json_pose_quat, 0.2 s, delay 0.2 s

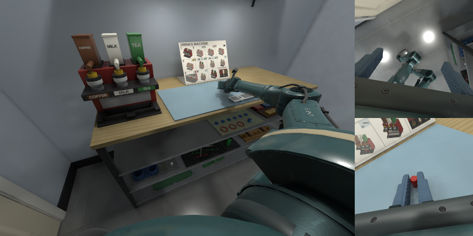R 576 -751 34, 68 -60 -43, -66 -75 0, 14. L 340 400 193, 0 -1 -100, 64 -76 1, 110. Base. Head -34 38. Camera 101 -48 372, 65 -44 -62, -56 -83 0
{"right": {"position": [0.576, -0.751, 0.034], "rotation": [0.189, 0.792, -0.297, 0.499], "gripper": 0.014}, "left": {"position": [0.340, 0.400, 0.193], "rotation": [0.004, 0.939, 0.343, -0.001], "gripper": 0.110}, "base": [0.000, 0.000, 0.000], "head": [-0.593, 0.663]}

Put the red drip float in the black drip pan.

{"right": {"position": [0.577, -0.750, 0.068], "rotation": [0.189, 0.792, -0.298, 0.499], "gripper": 0.000}, "head": [-0.591, 0.662]}
